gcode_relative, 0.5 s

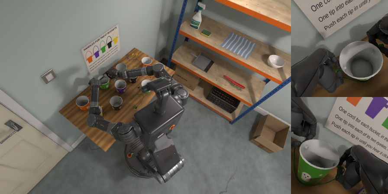R 681 8 874, 32 26 -91, 89 23 38, 0, tips 15 36 106, 19 54 108, 7 45 63, -10 42 56, -22 42 51. L 656 134 872, 3 -22 -98, -99 -11 -1, 0, tips 15 -36 106, 19 -54 108, 7 -45 62, -10 -43 56, -22 -42 51. Base. Camera -264 384 2143, 38 -36 -85, -60 -80 7

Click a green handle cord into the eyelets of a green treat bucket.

T1 G91 G1 X0.4 Y-1.3 Z0.3
T2 G91 G1 X-0.2 Y2.0 Z-0.4
T2 M100 (thumb) 1.0 -0.5 -0.3
